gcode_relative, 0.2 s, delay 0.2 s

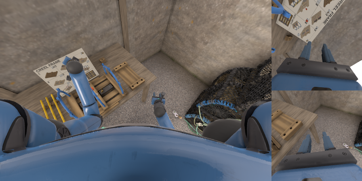R 428 -179 141, 81 -11 -57, -14 -99 0, 40. L 578 456 369, 66 58 -48, 2 62 78, 38. Base. Head 0 63. Camera 94 0 874, 45 0 -89, 0 -100 0

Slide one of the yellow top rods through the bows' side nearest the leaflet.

T2 G91 G1 X-26.1 Y44.1 Z18.1 A-13.7 B-14.6 C12.3 S37.9
